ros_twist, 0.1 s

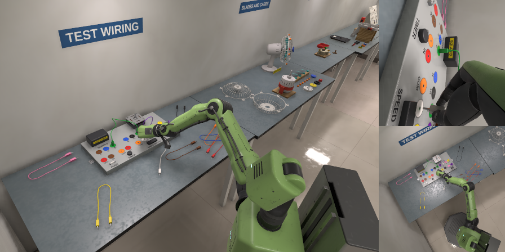R 620 -550 71, 33 -68 -66, 92 39 6, 1, tips 16 35 124, 17 57 125, 7 45 62, -11 44 55. Base. Camera 240 449 957, 11 -79 -61, -98 -20 9

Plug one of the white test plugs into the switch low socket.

twist: {linear: {x: 0.001, y: 0.001, z: -0.016}, angular: {x: 0.00, y: 0.02, z: -0.06}}
gripper: {position: 0.000}
thumb: {thumb_x: 0.000, thumb_y: 0.000, thumb_z: 0.000}
index: {index_x: 0.000, index_y: 0.000, index_z: 0.000}
middle: {middle_x: 0.000, middle_y: 0.000, middle_z: 0.000}
ring: {ring_x: 0.000, ring_y: 0.000, ring_z: 0.000}
cmd_vel: {linear: {x: 0.000, y: 0.000}, angular: {z: 0.00}}
